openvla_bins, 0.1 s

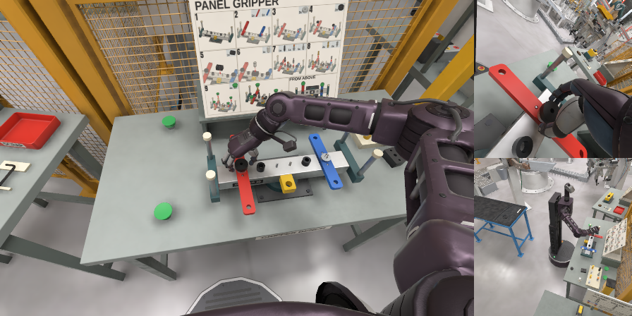R 12 19 606, 0 57 82, -96 23 -15, 44, tips 13 11 104, 19 67 105, 6 68 105, -8 34 55, -18 32 50. Base. Head -8 55. Camera 605, 0 -57 -82

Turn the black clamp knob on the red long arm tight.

128 128 128 128 107 100 110 128 128 128 128 127 128 128 128 128 128 128 128 128 128 128 128 128 128 128 128
